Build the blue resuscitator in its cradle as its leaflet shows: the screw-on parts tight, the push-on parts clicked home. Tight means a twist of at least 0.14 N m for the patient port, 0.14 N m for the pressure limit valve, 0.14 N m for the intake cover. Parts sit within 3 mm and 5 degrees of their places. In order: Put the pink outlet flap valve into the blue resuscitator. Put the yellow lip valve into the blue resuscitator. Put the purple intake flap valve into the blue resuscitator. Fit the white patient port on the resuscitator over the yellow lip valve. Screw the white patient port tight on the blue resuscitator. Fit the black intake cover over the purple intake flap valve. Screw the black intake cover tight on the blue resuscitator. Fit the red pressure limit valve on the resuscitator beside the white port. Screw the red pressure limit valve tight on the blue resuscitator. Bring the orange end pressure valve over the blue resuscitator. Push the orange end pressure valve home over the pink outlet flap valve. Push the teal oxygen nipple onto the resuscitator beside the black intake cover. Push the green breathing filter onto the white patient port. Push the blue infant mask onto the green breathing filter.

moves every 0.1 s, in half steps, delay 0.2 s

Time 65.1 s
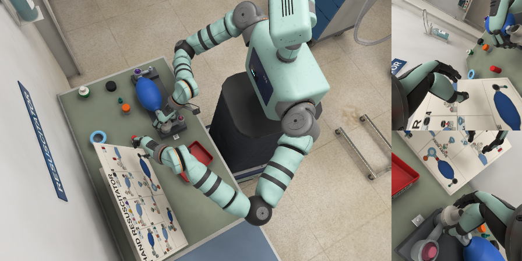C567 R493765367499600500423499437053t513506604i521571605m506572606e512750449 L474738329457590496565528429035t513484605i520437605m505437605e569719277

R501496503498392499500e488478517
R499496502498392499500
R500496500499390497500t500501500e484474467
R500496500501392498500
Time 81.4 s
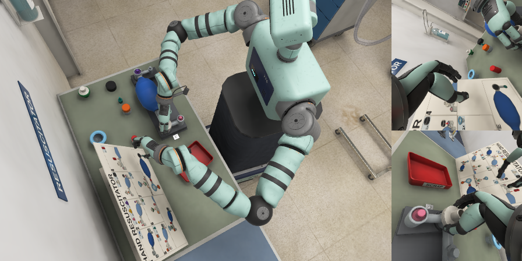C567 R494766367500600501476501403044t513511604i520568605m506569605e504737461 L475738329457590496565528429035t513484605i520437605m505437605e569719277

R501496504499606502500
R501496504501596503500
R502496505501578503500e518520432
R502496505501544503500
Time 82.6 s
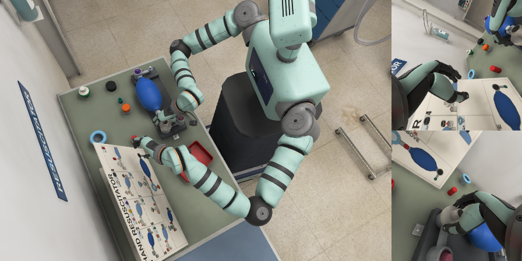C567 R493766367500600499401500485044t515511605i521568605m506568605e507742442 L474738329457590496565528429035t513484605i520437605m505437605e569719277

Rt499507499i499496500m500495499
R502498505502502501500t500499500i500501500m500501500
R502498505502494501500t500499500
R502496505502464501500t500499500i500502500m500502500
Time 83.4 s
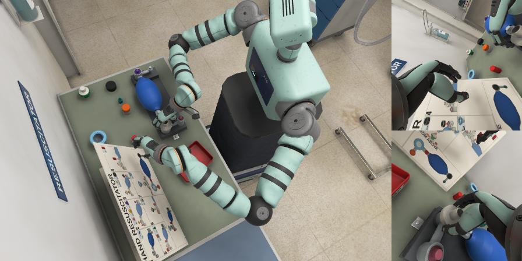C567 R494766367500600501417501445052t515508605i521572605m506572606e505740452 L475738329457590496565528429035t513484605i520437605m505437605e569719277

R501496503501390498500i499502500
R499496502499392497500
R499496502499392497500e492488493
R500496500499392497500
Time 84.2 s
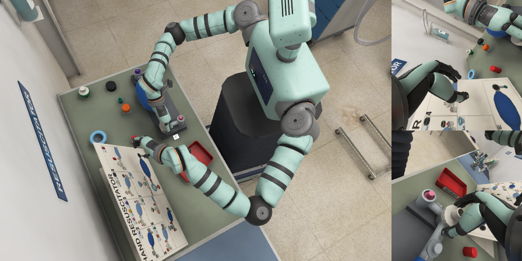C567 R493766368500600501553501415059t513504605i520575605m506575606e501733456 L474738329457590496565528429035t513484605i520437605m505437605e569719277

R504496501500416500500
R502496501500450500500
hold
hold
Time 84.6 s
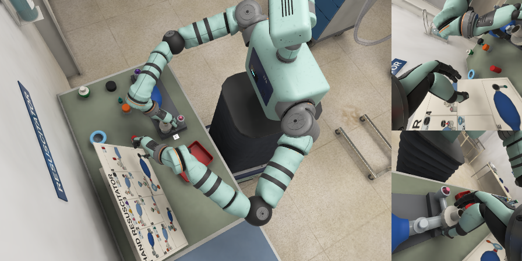C567 R493766367500600500595500470059t513504605i520575605m506575606e500725437 L474738329457590496565528429035t513484605i520437605m505437605e569719277

hold
Rt500505500i500495500m500495500
R502498501
Ri500495500m500495500
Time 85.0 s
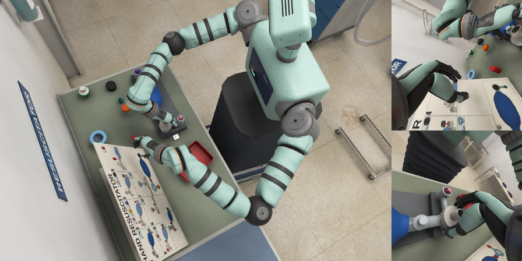C567 R493765367500600501596500470059t513504605i520575605m506575606e500725437 L474738329457590496565528429035t513484605i520437605m505437605e569719277

R504498501t499505500i500495500m500495500
Rt499504500i500495500m500499500
R501498503500506500500t499500500i500495500
R501498503500534500500t500504500i500498500m500497499
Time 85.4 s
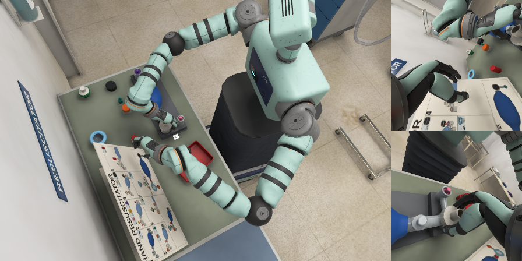C567 R494766367500600501596501470048t513508605i520569605m506569606e500725437 L475738329457590496565528429035t513484605i520437605m505437605e569719277

R501498503500566500500t501515498i499494499m499491498e502530554
R501496504500590500500t503526495i499489498m499487497
R501498504499604502500t503529494i499487498m499487497
R501498503497606501500t503529494i499486498m500485497
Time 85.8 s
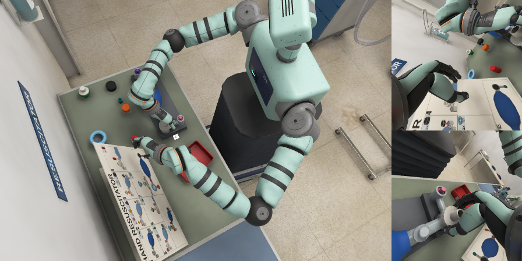C567 R494766367500600502580501439046t512509604i520567605m505568605e500728443 L474738329457590496565528429035t513484605i520437605m505437605e569719277

R501498503497608501500m500484496e510520561
R501498503498608499500i498485498
R501498503498608499500e507510522
R503498503500608500500
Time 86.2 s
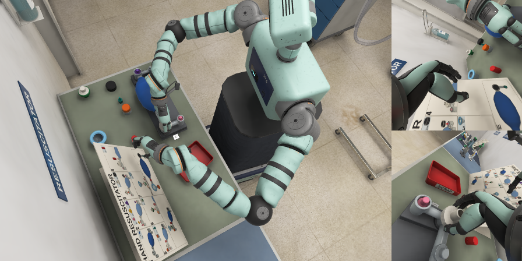C567 R494766367500600501511501401044t512511605i521567605m505568605e501733459 L475738329457590496565528429035t513484605i520437605m505437605e569719277

R503500503499606502500
R501500503499598502500
R501498503499582502500e505514451
R501498504499550502500
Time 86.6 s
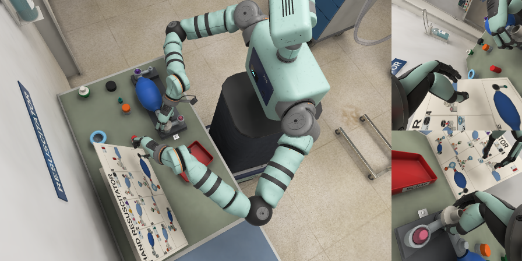C567 R494766367501600500436501423044t512512605i521567605m505568605e502735460 L474738329457590496565528429035t513484605i520437605m505437605e569719277

Rt507527493
R501498504502504501500
hold
hold
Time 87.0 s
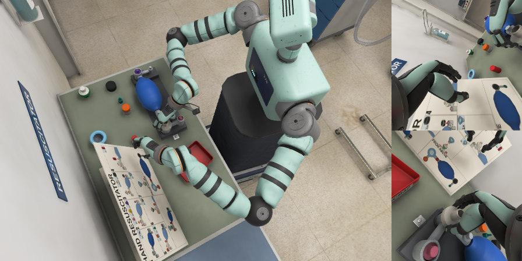C567 R494766367500600499416500445044t510512604i521567605m506569605e503737453 L475738329457590496565528429035t513484605i520437605m505437605e569719277

R501498504t506521496i498489498m500488497
Rt502507500i499496500m500496500
Rt500499500i500501500m500501500
Rt500499500i500501500m500501500
Rt500499500i500502500m500502500
Rt500498500i500502500m500502500
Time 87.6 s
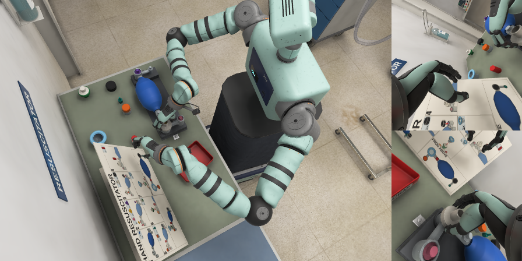C567 R494766367500600500416500446048t510510604i522569606m506570606e503737453 L475738329457590496565528429035t513484605i520437605m505437605e569719277

Rt500493500i499505500m500505500
Rt501493500i499507500m499506500
Rt502495500i499505500m499504500
Rt502499500i499502500m500500499
Ri499499500
hold
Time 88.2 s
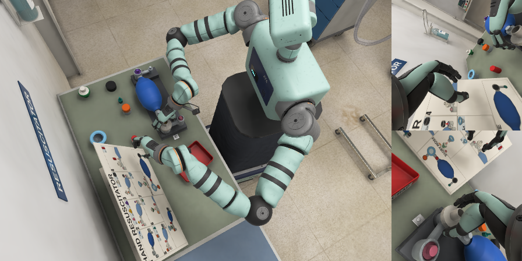C567 R493766367500600500416500446060t511503604i521576606m505576606e503737453 L474738329457590496565528429035t513484605i520437605m505437605e569719277

hold
Rt500503500i500499500m500497500
Rt500505500i500496500m500495501
hold
R502498501t500505500i500496500m500495500
Rt500504500i500496500m500495500
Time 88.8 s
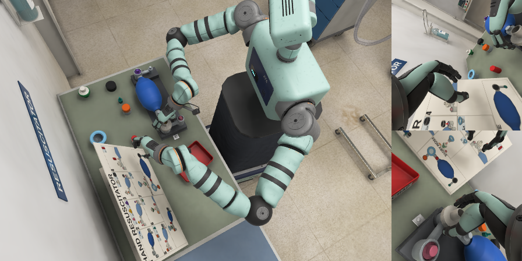C567 R493766367500600500416500446053t512506604i520573606m506572605e503737453 L474738329457590496565528429035t513484605i520437605m505437605e569719277

Rt500504500i500496500m500500499
Rt500499500i500496500
Rt501505500i500498500m500497499
Rt501516498i499494499m499491498
Rt502527495i499488499m499486498
Rt502528494i499487498m499486497
Rt503528494i499486498m500485497
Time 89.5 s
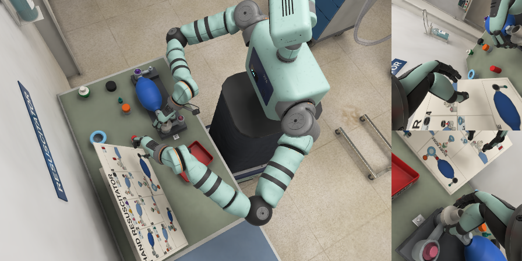C567 R494766367500600500416500446045t512511604i520568605m505569605e503737453 L475738329457590496565528429035t513484605i520437605m505437605e569719277

hold
Ri498486498
Rt503528493
hold
R503498503500506500500
R501498503500534500500
R501498503500560500500
R504498501499546502500
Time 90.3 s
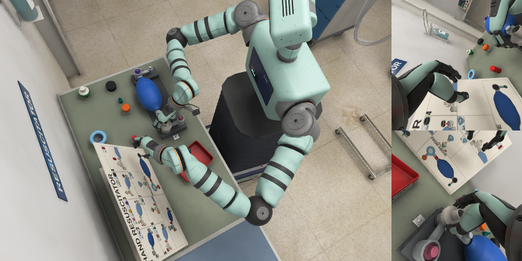C567 R494766367501600500413501450044t511512604i521568605m506569605e503737452 L475738329457590496565528429035t513484605i520437605m505437605e569719277

R501498503t509527494m499484496
R501498504500506500500t513527494m498483496
hold
Rt515527494
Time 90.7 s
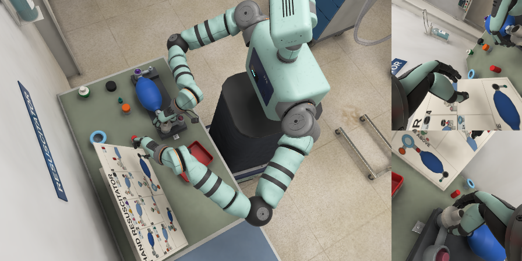C567 R494766367500600500404500473043t504513604i521567605m507569605e504738446 L475738328457590496565528429035t513484605i520437605m505437605e569719277

R501496503500500500500
Rt516528494
hold
Rt516528493i496486498
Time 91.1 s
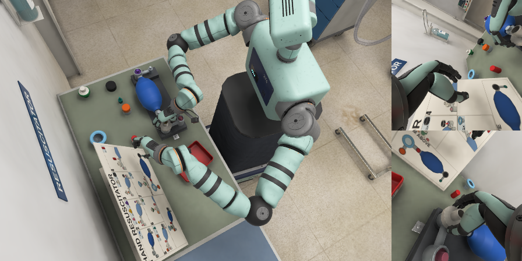C567 R494766367500600500404500472043t506512604i521567605m506569605e504737446 L474738329457590496565528429035t513484605i520437605m505437605e569719277

Rt514524495i497488498m498486496
Rt506510499i499495499m499494499
Rt499500500i501500500m501500500
Rt499499500i500501500m501501500
Rt499499500i500502500m500502500
Rt500498500i500502500m500502500
Rt501496500i500504500m500504500
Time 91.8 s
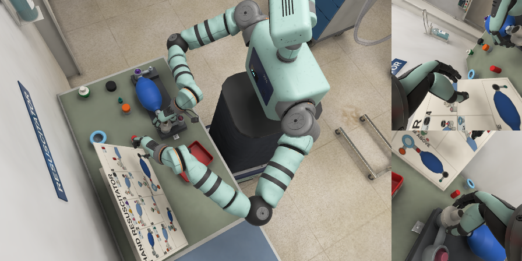C567 R494766367500600500404500472047t507510604i522568605m507570605e504737446 L475738329457590496565528429035t513484605i520437605m505437605e569719277

Rt504491500i499507500m500507500
Rt505494500i499505500m499505500
Rt504497500i499502500m499502500
Rt503500500i499500500m499498500
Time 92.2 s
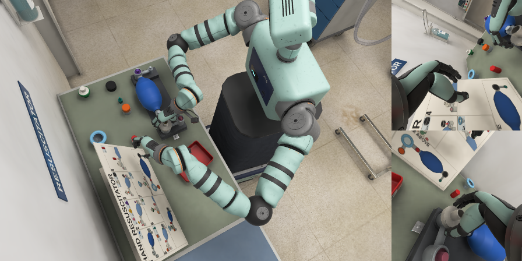C567 R494766367500600500404500473058t508504604i521574605m506576606e504737446 L474738329457590496565528429035t513484605i520437605m505437605e569719277

hold
Rt501501500
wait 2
R501486503500504500500t501498500i500502500m500502500
R501472504500506500500
R502458505500504500500
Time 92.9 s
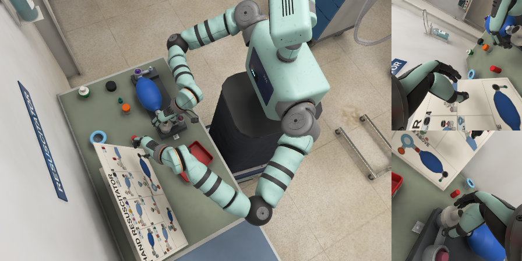C567 R494766367500600500404500473059t512504604i520575605m505575606e504737446 L474738329457590496565528429035t513484605i520437605m505437605e569719277

R503448503
R501450503
R501460503
R502476501
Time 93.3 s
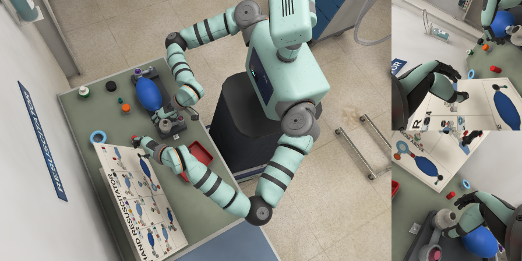C567 R494758367500600500403500476062t513502604i520577605m505577606e502733444 L474738329457590496565528429035t513484605i520437605m505437605e569719277

hold
hold
hold
Re513526494
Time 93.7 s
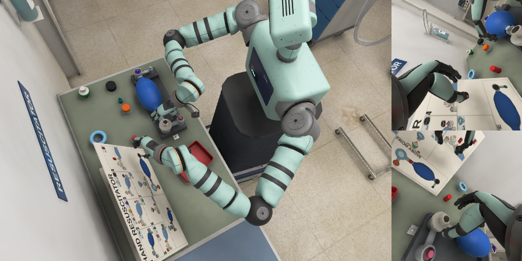C567 R493753367500600500403500476062t513502604i520577605m505577606e500729443 L474738329457590496565528429035t513484605i520437605m505437605e569719277

Re534564482
R503498503e552588472
Re565590462
Re571582455
